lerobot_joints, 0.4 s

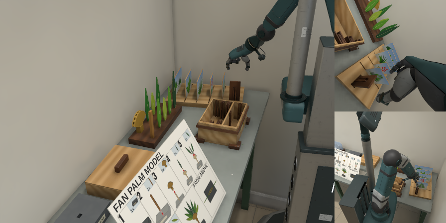R joints -60 12 136 -11 -38, 300 390 198, 42 -2 -91, 1 100 -1, 47, tips 15 4 125, 16 89 126, 6 43 74. Torso joints 688. Base. Camera -1212 320 833, 83 23 -50, 24 -97 -5
{"j1.pos": -59.6, "j2.pos": 11.8, "j3.pos": 136.3, "j4.pos": -11.0, "j5.pos": -38.3, "grip.pos": 49, "thumb_x.pos": 15.4, "thumb_y.pos": 4.2, "thumb_z.pos": 124.6, "index_x.pos": 15.6, "index_y.pos": 89.0, "index_z.pos": 125.9, "middle_x.pos": 6.1, "middle_y.pos": 43.0, "middle_z.pos": 74.4, "t1.pos": 687.8, "forward.pos": 0.0, "left.pos": 0.0, "turn_left.pos": 0.0}

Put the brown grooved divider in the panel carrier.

{"j1.pos": -59.2, "j2.pos": 22.0, "j3.pos": 134.9, "j4.pos": -20.6, "j5.pos": -38.6, "grip.pos": 48, "thumb_x.pos": 15.3, "thumb_y.pos": 4.5, "thumb_z.pos": 124.8, "index_x.pos": 15.7, "index_y.pos": 89.2, "index_z.pos": 125.9, "middle_x.pos": 6.0, "middle_y.pos": 43.0, "middle_z.pos": 74.4, "t1.pos": 687.9, "forward.pos": 0.1, "left.pos": 0.0, "turn_left.pos": 0.0}
